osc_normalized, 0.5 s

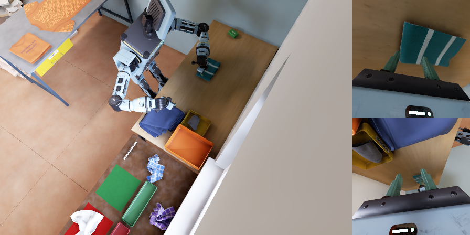R 469 -294 225, 8 56 -82, -99 14 0, 50. L 506 176 84, 10 20 -97, 0 98 20, 57. Base. Camera 942 -899 1725, -23 32 -92, 85 53 -3

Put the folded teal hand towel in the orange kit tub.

[0.000, 0.000, 0.000, 0.000, 0.000, 0.000, 0.10, 0.004, -0.021, -0.007, 0.022, 0.007, 0.007, -0.04, 0.000, 0.000, 0.000]
